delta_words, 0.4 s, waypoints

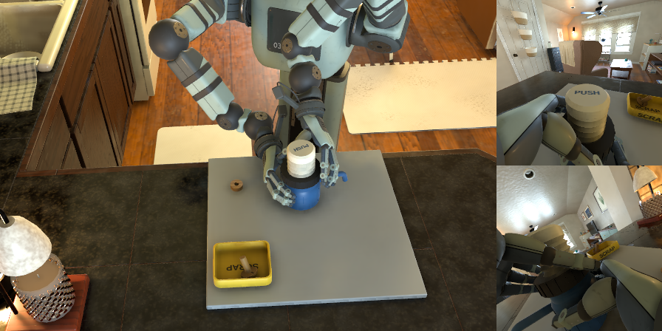R 88 832 802, 81 16 -56, -57 -2 -82, 73, tips 13 -3 105, 17 83 105, 3 82 106, -11 82 104. L 90 790 801, -45 72 -53, -76 0 65, 81, tips 10 22 98, 18 -95 102, 3 -98 104, -12 -102 97. Base. Camera 1799, -2 69 72, 100 3 0

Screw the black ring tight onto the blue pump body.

R right 1 tipaway 0 close 15t501528501i499485502m502485499r500495501 L right 0 ccw 18t500501499i500499499m500500500r500501501 B500500500
